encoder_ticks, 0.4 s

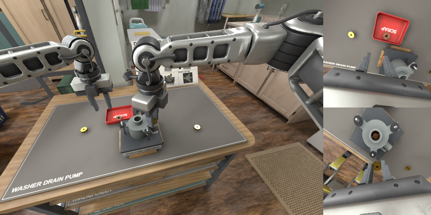R joints 103 22 -98 103 -79 84 -156, 398 -35 164, 0 0 -100, 83 -56 0, 23. L joints 93 30 -91 81 -87 91 -125, 514 143 151, 0 0 -100, 7 -100 0, 37. Torso joints 366. Base. Camera 122 -15 466, 73 -13 -67, -18 -98 0
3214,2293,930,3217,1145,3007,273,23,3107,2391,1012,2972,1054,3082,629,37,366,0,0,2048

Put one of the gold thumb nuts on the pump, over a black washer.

3182,2246,921,3182,1118,2989,221,0,3064,2512,1000,2964,1023,3044,501,37,366,0,0,2048
